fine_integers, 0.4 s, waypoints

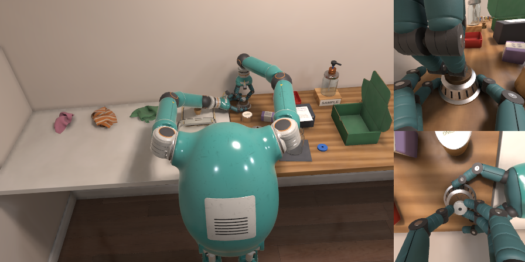R 648 -138 58, -1 -1 -100, -2 100 -1, 16, tips 0 -17 145, 12 16 146, -12 16 146. L 645 -130 19, 24 -92 -31, -97 -21 -14, 79, tips 0 41 146, 12 -69 147, -12 -40 147. Base. Camera -953 37 1216, 76 5 -65, 0 -100 -8
64839,-13796,5847,256,-31341,84,1593,0,-1737,14488,1152,1579,14634,-1151,1554,14572,64481,-13015,1871,15888,-14165,12845,7852,0,4086,14606,1151,-6911,14682,-1152,-4040,14728,0,0,0

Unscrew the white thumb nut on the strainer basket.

65046,-13652,5879,13844,-28075,131,170,0,-225,13848,1151,566,14228,-1151,559,14233,64330,-13022,1280,15909,-14293,12885,6280,0,3106,14511,1151,-6901,14690,-1151,-2666,14335,26,-11,0
